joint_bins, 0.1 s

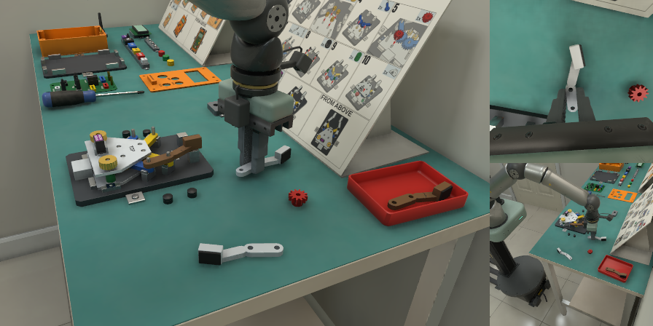R joints -6 50 6 73 -5 58 -5, 670 102 21, 0 0 -100, 30 -95 0, 15. Torso joints 489. Camera 410 -401 363, 38 77 -52, 90 -43 3

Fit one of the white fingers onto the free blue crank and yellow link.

128 125 128 126 128 132 128 1 128
